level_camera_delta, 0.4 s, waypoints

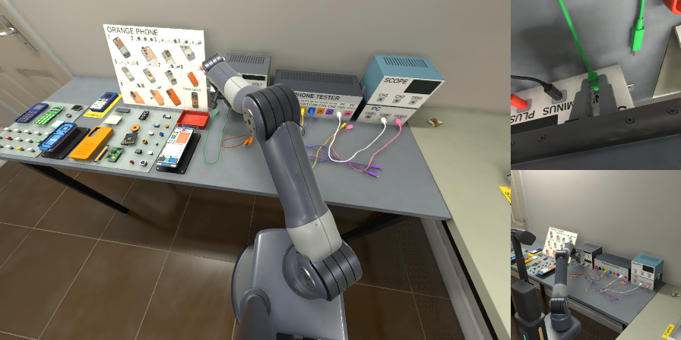R -113 490 668, 7 90 43, -99 0 15, 10. Base. Camera 1355, 0 84 54, 100 0 0

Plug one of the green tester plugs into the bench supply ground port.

R500501501500500500513 B500500500
